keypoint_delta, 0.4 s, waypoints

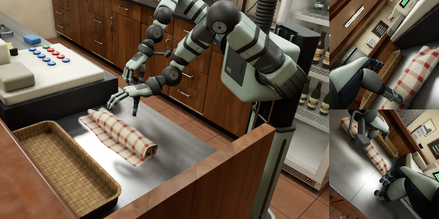R -77 529 1081, 1 100 -1, -76 0 -66, 22, tips 13 22 104, 18 56 106, 3 57 105, -10 57 102. L -107 536 890, -44 87 -22, 80 49 34, 81, tips 13 11 103, 18 -89 104, 4 -90 105, -11 -90 102. Base. Camera 632, 3 51 86, 100 -7 0

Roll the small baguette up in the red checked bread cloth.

R499500500504500504498500498t500500500i500500500m500500500r500500500 L493550499501499498505500489t500500500i500499500m500500500r500500499 B500500500
